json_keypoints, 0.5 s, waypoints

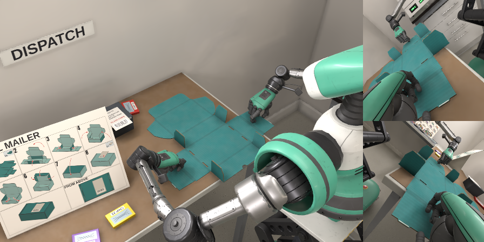R 443 -238 -5, 0 15 -99, 0 99 15, 26, tips 17 18 106, 16 75 108, 6 43 74, -10 40 66, -22 39 60. L 450 225 -1, 0 -12 -99, 1 99 -12, 27, tips 16 -18 107, 16 -75 108, 6 -44 74, -10 -41 66, -21 -39 60. Base. Camera -246 799 1137, 54 -48 -69, -65 -76 1
{"right": {"points": [443.3, -255.4, 113.8, 443.4, -260.6, -8.3, 443.5, -215.0, -1.6], "thumb": [16.5, 18.1, 106.2], "index": [16.3, 75.1, 107.5], "middle": [6.1, 43.4, 74.0], "ring": [-9.8, 40.5, 66.2], "little": [-21.6, 39.3, 59.6]}, "left": {"points": [449.3, 240.3, 118.5, 450.1, 248.5, -3.5, 449.6, 202.1, 2.4], "thumb": [16.0, -17.8, 106.6], "index": [16.3, -75.3, 107.5], "middle": [6.1, -43.7, 74.3], "ring": [-9.6, -40.6, 65.8], "little": [-21.3, -39.3, 59.9]}, "base": [0.0, 0.0, 0.000]}

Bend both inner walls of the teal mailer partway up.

{"right": {"points": [442.7, -236.2, 123.1, 443.2, -257.7, 2.8, 443.4, -212.3, 3.3], "thumb": [17.0, 19.5, 106.2], "index": [16.2, 75.3, 107.6], "middle": [6.0, 43.4, 74.1], "ring": [-10.0, 40.0, 65.9], "little": [-21.5, 39.3, 59.6]}, "left": {"points": [449.5, 215.0, 125.4, 450.4, 242.4, 6.3, 450.1, 196.9, 4.6], "thumb": [16.1, -18.4, 107.0], "index": [16.0, -74.9, 107.6], "middle": [5.9, -43.7, 73.5], "ring": [-9.7, -39.9, 65.9], "little": [-21.5, -38.7, 60.0]}, "base": [0.0, 0.2, 0.000]}
